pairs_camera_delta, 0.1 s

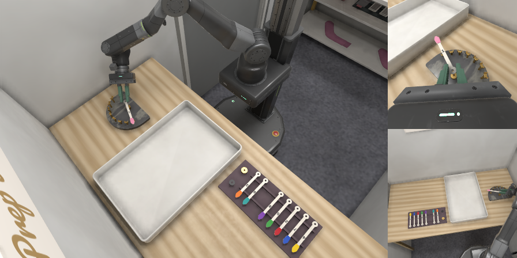R -324 -138 1194, 6 98 17, -100 5 5, 17. Base. Camera 1864, -7 -49 -87

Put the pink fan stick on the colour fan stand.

position x=+0 y=+1 z=+3 grip=-17 | base forward=+0 left=+0 turn_left=+0.0
